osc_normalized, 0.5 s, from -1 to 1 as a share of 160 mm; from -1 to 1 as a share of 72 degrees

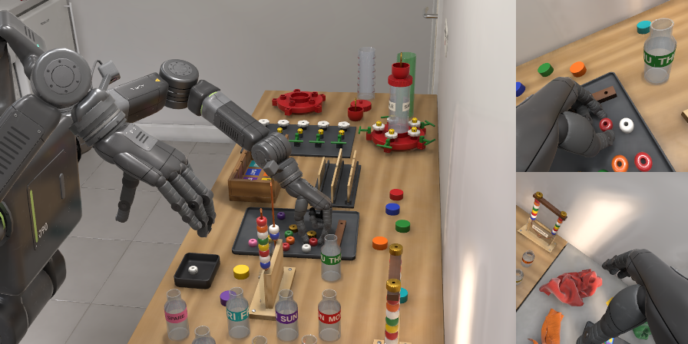R 436 -302 432, 0 0 -100, 100 0 0, 96, tips 15 -12 123, 21 106 124, 4 106 125, -13 107 122, -28 104 102. L 546 309 19, -1 -34 -94, -100 0 0, 7, tips 15 -32 124, 15 -64 125, 6 -44 74, -10 -40 65, -22 -39 59. Base. Camera 745 -1081 914, -20 87 -46, 98 20 -5

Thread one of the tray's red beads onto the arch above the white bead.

[0.000, 0.000, 0.000, 0.000, 0.000, 0.000, -1.00, 0.000, 0.000, 0.000, 0.000, 0.000, 0.000, 0.000, 0.000, 0.000, 0.000, 0.000, 0.000, 0.000, 0.000, 0.000, -0.012, -0.026, 0.273, 0.000, 0.000, 0.000, 1.00, 0.004, -0.031, -0.007, 0.007, 0.032, -0.007, 0.001, -0.001, -0.023, 0.000, 0.000, -0.023, 0.001, -0.003, -0.023, 0.000, 0.000, 0.000]
